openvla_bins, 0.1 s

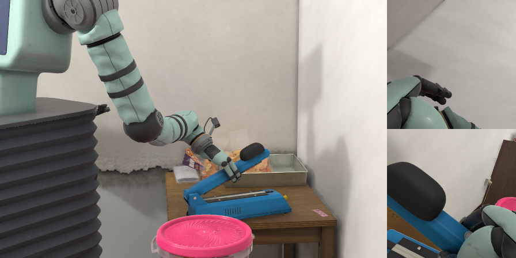R 116 133 1704, 56 75 35, 33 19 -92, 1, tips 13 33 101, 16 50 102, 3 42 103. L -305 -41 1835, 36 1 -93, -83 47 -31, 81, tips 13 10 103, 18 -89 104, 3 -89 105. Camera 597, -2 -98 -21

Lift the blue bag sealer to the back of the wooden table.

128 125 127 128 128 128 1 128 128 128 128 128 128 128 128 128 128 128 128 128 128 128 255 128 128 128 128 128 128 128 128 128
